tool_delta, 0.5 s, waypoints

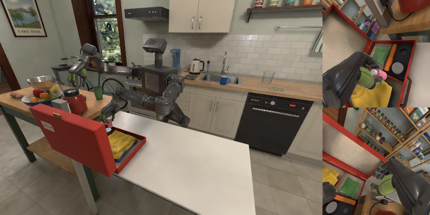R -477 272 821, -3 100 -9, -48 -9 -87, 21, tips 15 29 124, 21 65 125, 4 65 125, -12 66 121, -28 68 109. L -352 523 838, -1 100 1, 92 0 40, 25, tips 15 -26 124, 21 -65 125, 4 -67 125, -12 -61 122, -27 -63 109. Base. Camera 1469, 0 45 89, 100 -1 0

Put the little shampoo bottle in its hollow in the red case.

R498499500500500500501t500500500i500500499m500501500r500501500l500500500 L628416535503498511486t500492498i500504499m501504499r500499500l500500500 B500500500
